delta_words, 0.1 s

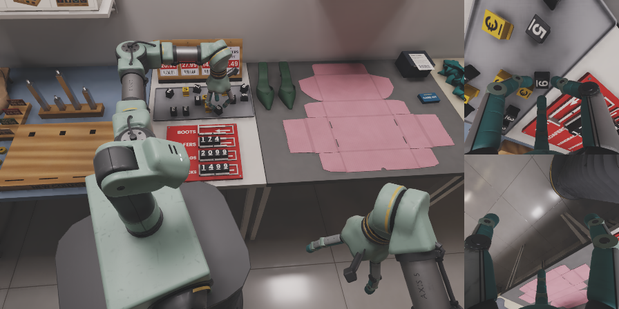R 287 660 185, 0 100 0, -39 0 92, 142, tips 0 -82 147, 71 41 147, -71 41 147. L -23 860 837, 0 100 0, 95 0 -30, 35, tips 0 26 146, 22 -13 146, -22 -13 147. Base. Camera 915, 3 83 56, 100 -4 0

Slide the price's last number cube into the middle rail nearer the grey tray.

R right 0 tipaway 0 L down 20 near 1 open 1t500499500i500500500m500500500 B500500500
